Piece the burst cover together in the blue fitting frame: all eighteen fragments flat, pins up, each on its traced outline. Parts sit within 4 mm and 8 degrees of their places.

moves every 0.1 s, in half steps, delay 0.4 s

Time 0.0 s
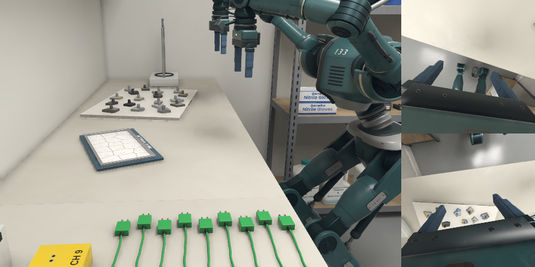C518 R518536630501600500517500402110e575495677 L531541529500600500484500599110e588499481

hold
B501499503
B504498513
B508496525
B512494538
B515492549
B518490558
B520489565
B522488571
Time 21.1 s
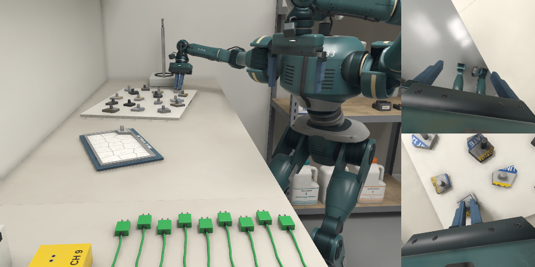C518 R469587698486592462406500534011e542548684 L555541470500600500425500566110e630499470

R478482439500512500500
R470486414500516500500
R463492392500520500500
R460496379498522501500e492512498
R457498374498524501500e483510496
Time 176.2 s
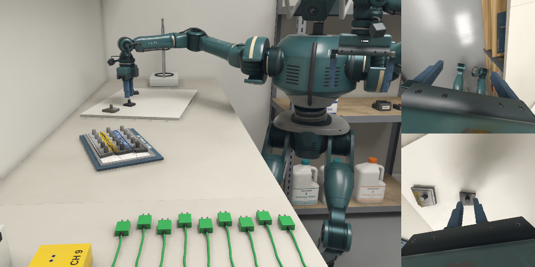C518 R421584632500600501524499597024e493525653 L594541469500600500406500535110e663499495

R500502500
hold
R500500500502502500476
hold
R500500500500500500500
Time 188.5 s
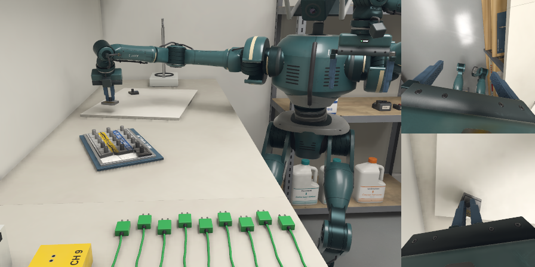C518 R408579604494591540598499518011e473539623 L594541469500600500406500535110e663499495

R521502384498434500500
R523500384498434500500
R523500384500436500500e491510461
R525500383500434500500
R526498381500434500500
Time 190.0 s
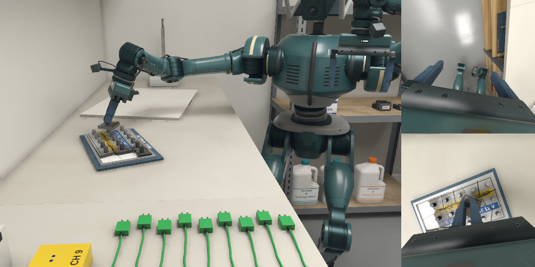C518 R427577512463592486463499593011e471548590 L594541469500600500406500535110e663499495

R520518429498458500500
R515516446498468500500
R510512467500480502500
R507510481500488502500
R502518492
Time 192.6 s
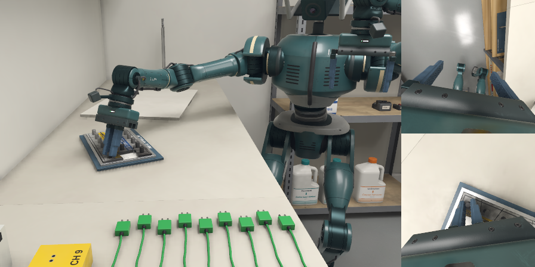C518 R437590477481592465412500548017e479551563 L594541469500600500406500535110e663499495

R500490500
R500478500
R500472500
R501470504
R499468520500502500500
R496466540500506500500
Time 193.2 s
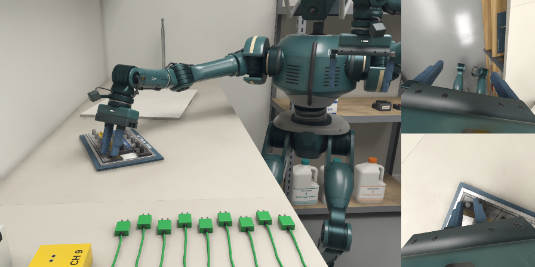C518 R437588477481592465412500548024e479551563 L594541469500600500406500535110e663499495

R492470566502510499500
R490474590502512499500
R486486614500514498500
R486496631501518496500
R487502635503518497500
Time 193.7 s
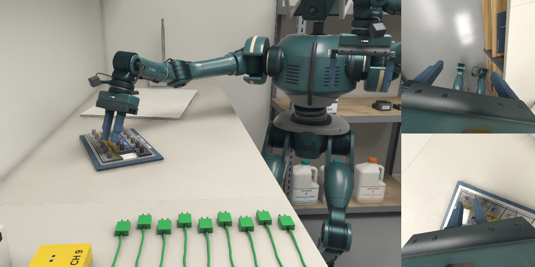C518 R436580483479592465414500550024e477548567 L594541469500600500406500535110e663499495

R487502635503518497500
R485502636503518497500
R484500638503518497500
R487500637502518499500
R487502637502518499500e539446615
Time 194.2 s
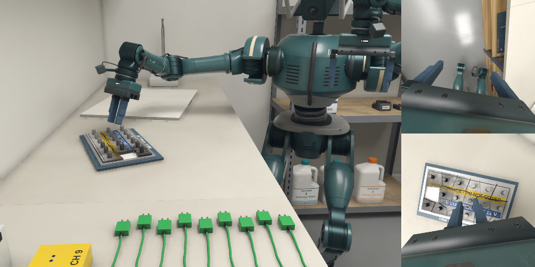C518 R433577516476592470422500563024e470547597 L594541469500600500406500535110e663499495

R487502637503518497500e549448603
R485500636501518496500e554450590
R487500635503518497500e558456580
R487500635503520497500e560466573
R487500637502520499500e560474564
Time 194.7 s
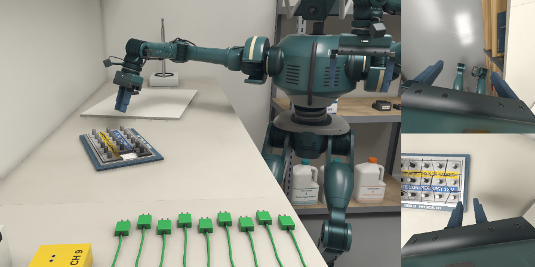C518 R429577553472593476434500575024e476535630 L594541469500600500406500535110e663499495

R487500637502518499500e560482558
R487500637501518496500
R485500636501518496500
R487502637502518499500
R489500635502518499500e542504531
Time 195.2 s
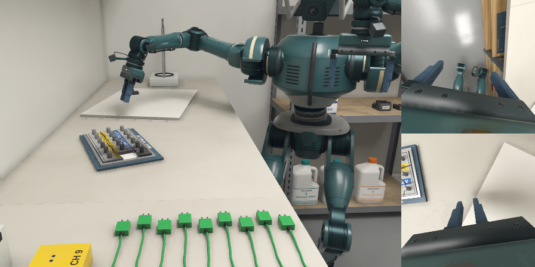C518 R425577590471594483448499586024e492524652 L594541469500600500406500535110e663499495

R487500635502518499500e533510525
R487502635501518496500e525506516
R487500635501518496500e517510513
R487500635502520499500
R487502635502520499500
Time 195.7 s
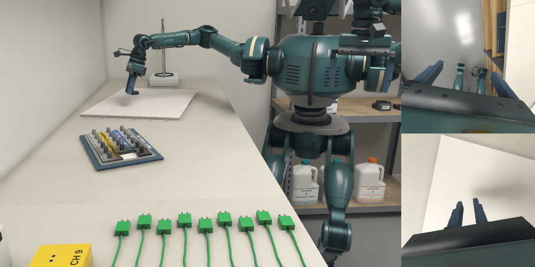C518 R422577627471595489464500593024e506522663 L594541469500600500406500535110e663499495

R488502633502518499500
R489504621502516499500
R489508609502514499500
R491512586500512498500
R493512562500510498500
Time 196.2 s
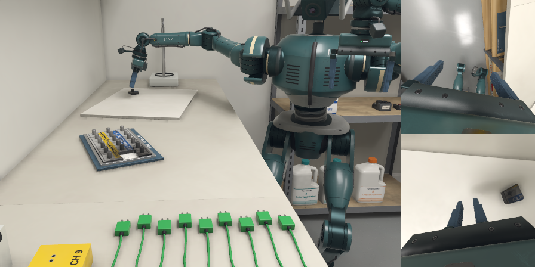C518 R418577661471596494479500598024e509525666 L594541469500600500406500535110e663499495

R496508540502506499500
R497504522
R498502510
hold
hold
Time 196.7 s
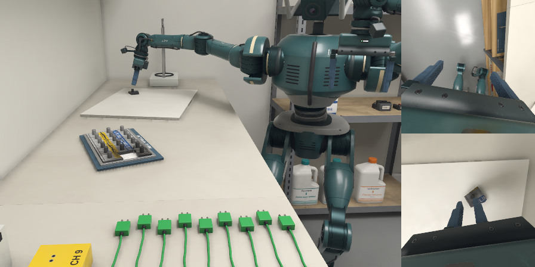C518 R416580688473596497492500600024e501530662 L594541469500600500406500535110e663499495

hold
R496512499500502500500
R492526498
R488532497
R490530500
R494522500502500500500
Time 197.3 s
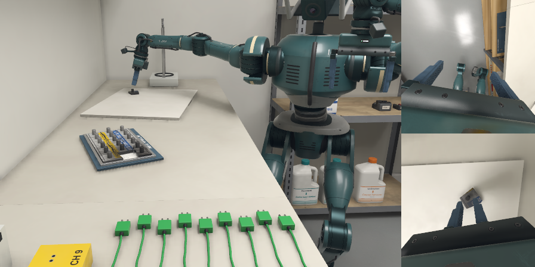C518 R416580690473596498492500600024e499530660 L594541469500600500406500535110e663499495

R496514499
hold
R500502500
R500502500500500500476
hold
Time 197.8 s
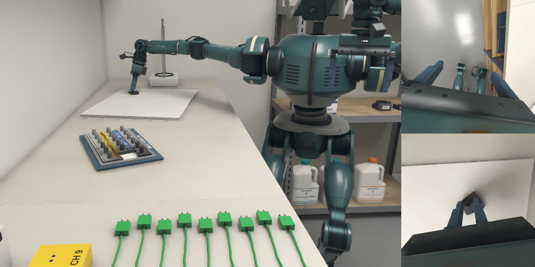C518 R413587690473596499493499600024e497534659 L594541469500600500406500535110e663499495

hold
hold
hold
hold
hold
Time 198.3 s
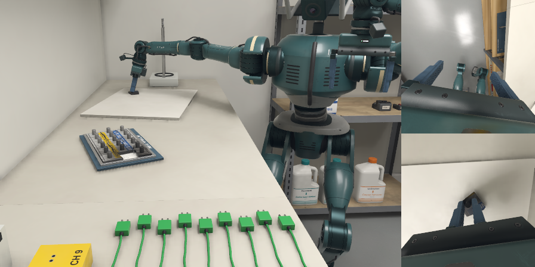C518 R413588690472596499493499600014e497535659 L594541469500600500406500535110e663499495

hold
R500488500
R500476500
R500466500
R500464498
R502470482
R505476462e530484522
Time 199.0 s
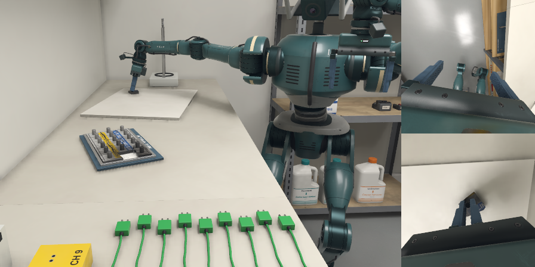C518 R413587690472596499493499600011e497534659 L594541469500600500406500535110e663499495

R510480436
R515484413
R519492389
R519498373498498500500
R520500369
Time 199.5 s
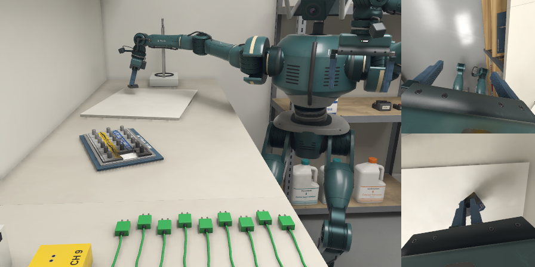C518 R414579684472596499493499600011e499530660 L594541469500600500406500535110e663499495

R521500365e505480497
R521500365e494484490
R519500365498498500500e482484483
R521500367e474488479
R521500367
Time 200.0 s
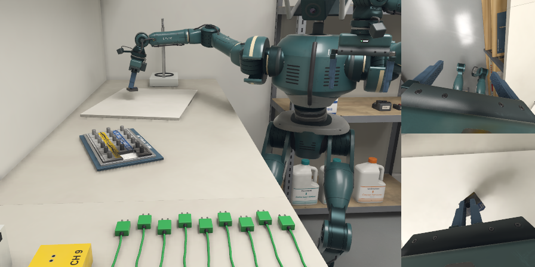C518 R419577652472596500493498600011e508521665 L594541469500600500406500535110e663499495

R521500365
R520500369
R520500369
R520500369500498500500e441520448
R520500369e436532441
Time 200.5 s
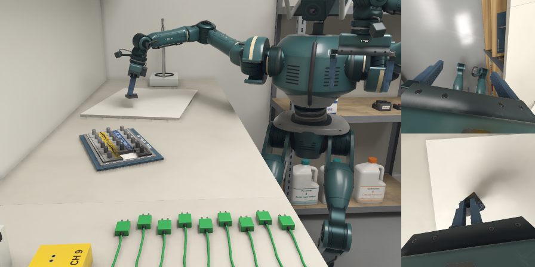C518 R425577616472596499492499600011e503517660 L594541469500600500406500535110e663499495

R521500367e434542432
R522500369e435554422
R521500367498498500500e436574410
R521500367
R521500365
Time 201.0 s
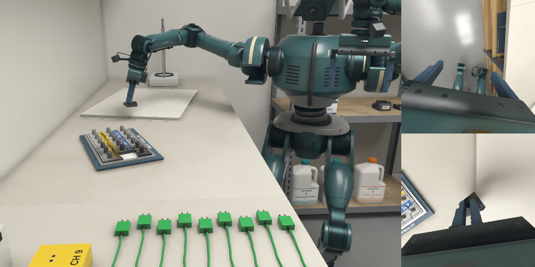C518 R431577580473596499491498600011e488520646 L594541469500600500406500535110e663499495

R523502366
R523502366500498500500e487574354
R523500366
R523498368
R523500368500498502500
